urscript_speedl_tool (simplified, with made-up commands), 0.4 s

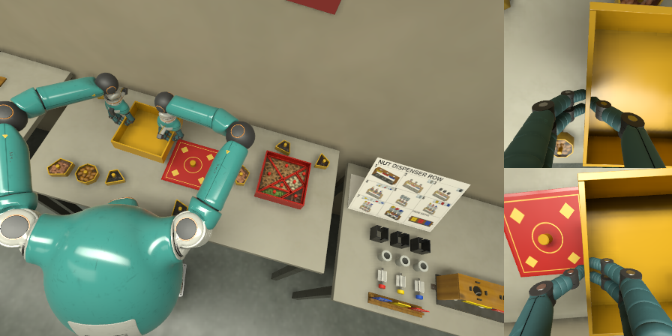R -182 1082 633, -1 100 0, -96 -1 28, 0, tips 0 -10 144, 12 7 146, -12 7 146. L -380 1081 691, 1 100 0, 96 -1 -28, 0, tips 0 8 145, 12 -9 146, -12 -9 146. Base. Camera 1208, 13 89 43, 99 -14 0

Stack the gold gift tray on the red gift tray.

right: speedl(in_tool([-0.032, -0.214, 0.000, 0.01, 0.00, -0.19]), a=5)
right: rq_move(255)
right: set_thumb([0.000, 0.000, 0.000])
right: set_index([0.000, 0.000, 0.000])
right: set_middle([0.000, 0.000, 0.000])
left: speedl(in_tool([-0.006, 0.215, 0.002, -0.02, 0.02, -0.19]), a=5)
left: rq_move(255)
left: set_thumb([0.000, 0.002, 0.003])
left: set_index([0.000, 0.002, 0.000])
left: set_middle([0.000, 0.002, -0.003])
set_base([0.000, 0.000, 0.000])
